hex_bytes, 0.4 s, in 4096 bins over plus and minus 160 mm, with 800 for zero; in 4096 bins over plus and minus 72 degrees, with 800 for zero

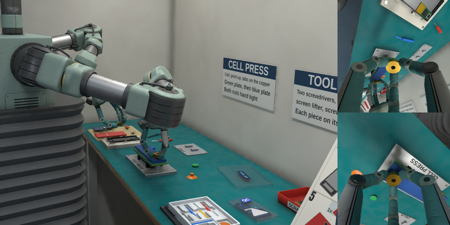R -29 423 1299, 0 100 0, -47 0 88, 24, tips 0 -21 146, 17 10 146, -18 9 146. L -174 365 1490, 53 85 -1, 14 -8 99, 24, tips 0 19 146, 18 -10 146, -17 -9 146. Base. Camera 1290, 0 22 98, 100 -1 0

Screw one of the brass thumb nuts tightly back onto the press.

7FE7F68007FD8053FEC558007B381085682A8107A682C813800800800800800800EFA800800800800800800800800800800800800
